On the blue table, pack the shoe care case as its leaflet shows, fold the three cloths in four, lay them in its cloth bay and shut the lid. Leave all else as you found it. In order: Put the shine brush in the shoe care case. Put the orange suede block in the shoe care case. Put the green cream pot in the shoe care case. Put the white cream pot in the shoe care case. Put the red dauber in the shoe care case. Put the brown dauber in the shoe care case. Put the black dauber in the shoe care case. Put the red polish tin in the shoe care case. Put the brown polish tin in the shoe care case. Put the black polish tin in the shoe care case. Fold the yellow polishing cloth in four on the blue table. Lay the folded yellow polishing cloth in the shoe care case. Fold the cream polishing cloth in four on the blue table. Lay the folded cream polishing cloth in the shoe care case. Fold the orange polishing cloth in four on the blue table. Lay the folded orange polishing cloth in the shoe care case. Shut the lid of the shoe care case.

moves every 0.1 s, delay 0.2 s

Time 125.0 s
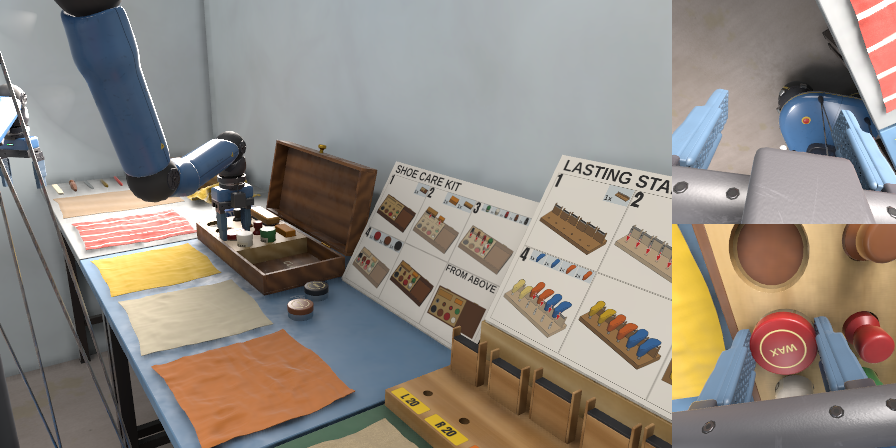C518 R433624603500600500584500554052e409566527 L287598635500600500598500479094e292563558

hold
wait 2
R500487499
R501476497500500499500
R506476487
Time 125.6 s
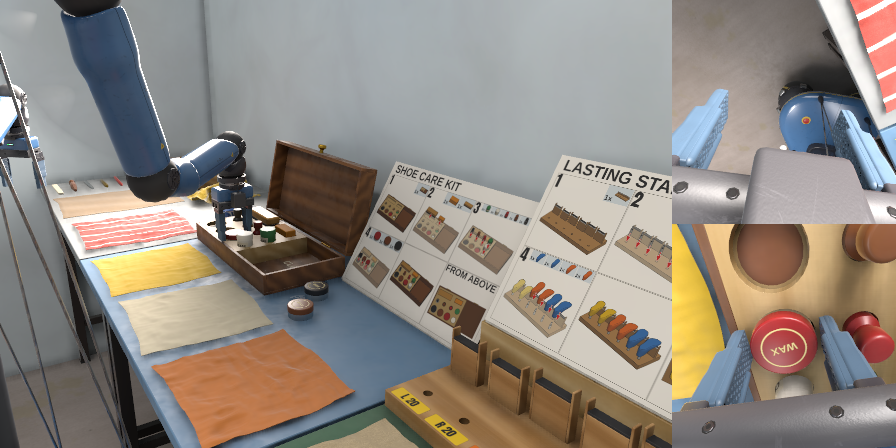C518 R433624603500600500584500554060e409566527 L287598635500600500598500479094e292563558

R513482474
R519490465
R521496461
R522499460
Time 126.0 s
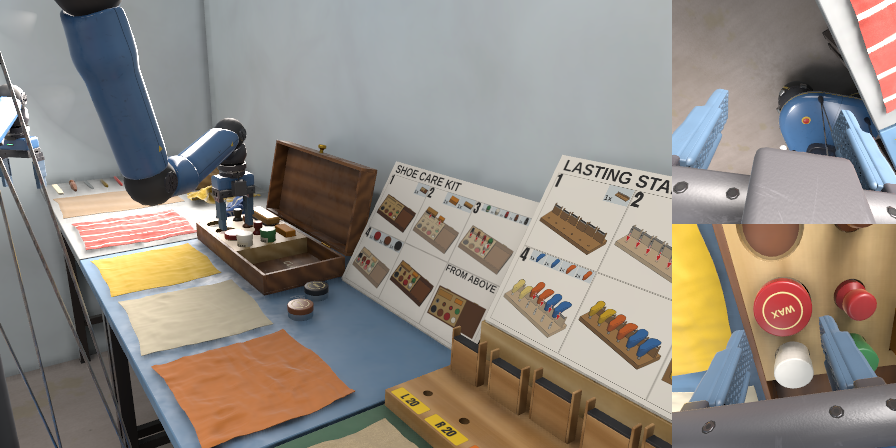C518 R436615597501600500584499554060e409568523 L287598635500600500598500479094e292563558

R523500460500500500503
R523501460
R522502460499500500504
R522503460
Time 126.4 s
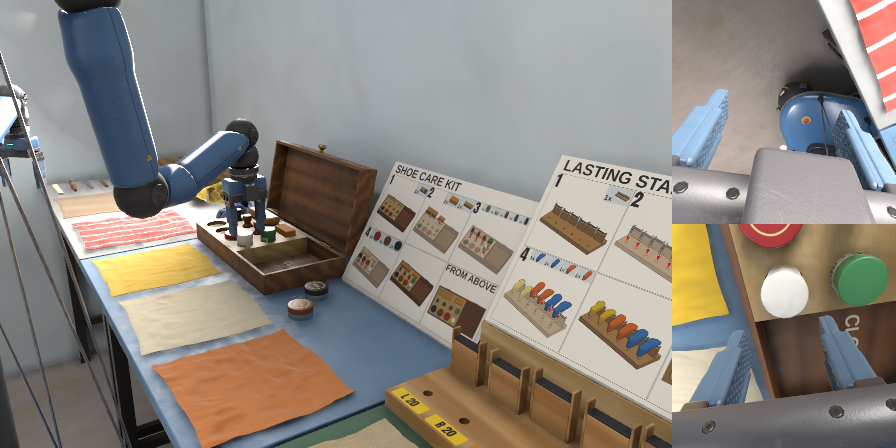C518 R446614580500600501584499554060e407570511 L287598634500600500598500479094e292563558

R522503461
R522504461
R522505460
R522506460
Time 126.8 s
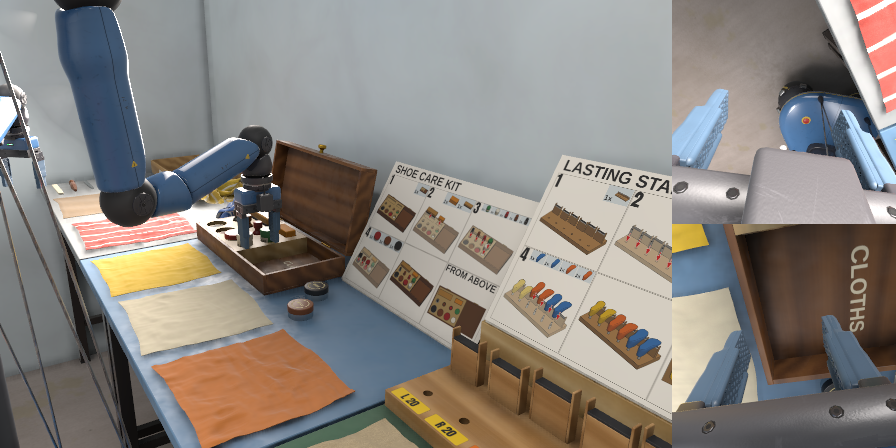C518 R456615562500600500584500554064e404571503 L287598635500600500598500479094e292563558

R522506461500501499504
R523506461
R522507460499500500500
R521508460
